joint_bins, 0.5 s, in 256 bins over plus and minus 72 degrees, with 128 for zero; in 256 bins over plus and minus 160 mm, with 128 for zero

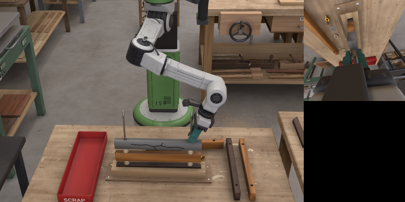R joints 15 93 -110 99 87 -93 -6, 832 149 942, 0 -39 -92, 100 0 0, 23. Torso joints 452. Base. Camera 2206 86 1967, -85 -6 -53, -6 100 -2

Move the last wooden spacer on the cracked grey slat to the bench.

130 138 136 132 138 122 127 0 127 128 128 128
